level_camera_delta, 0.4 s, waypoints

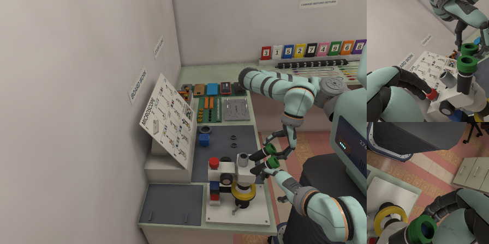R 225 583 546, -72 69 11, 53 64 -56, 34, tips 12 13 104, 20 60 105, 4 60 104. L 181 557 381, -22 89 41, 40 46 -79, 54, tips 12 -6 105, 17 -73 105, 3 -73 105. Base. Camera 1681, -8 62 78, 99 12 0

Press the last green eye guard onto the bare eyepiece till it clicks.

R514487502499501500517t501494501i498511501m500510501 L502499500500500500501t500500500i500500500m500500500 B500500500
